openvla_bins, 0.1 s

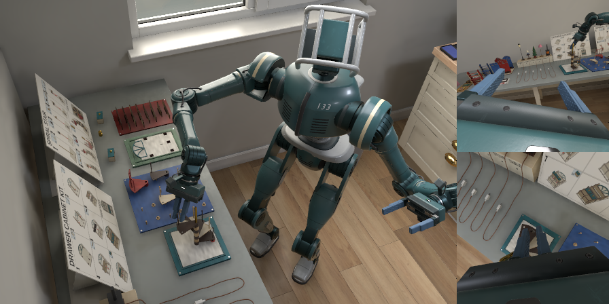R -158 205 1493, -25 93 27, -90 -32 28, 15. L 506 201 1385, -91 32 -25, -36 -34 87, 110. Base. Camera 1411, 4 -69 -73

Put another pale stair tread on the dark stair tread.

128 128 128 128 128 128 35 128 128 128 128 128 128 255 128 128 128
